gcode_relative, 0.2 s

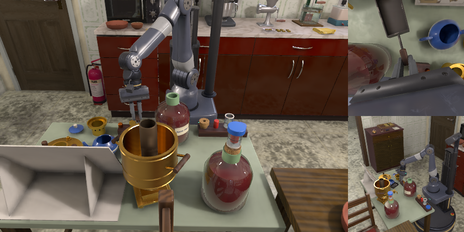R 391 -210 129, 25 7 -97, 33 -94 1, 15. Base. Camera 1191 -64 672, -83 1 -56, 0 100 1

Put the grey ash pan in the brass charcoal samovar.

G91 G1 X29.6 Y0.4 Z-24.0 A0.0 B0.5 C0.1 S0.3
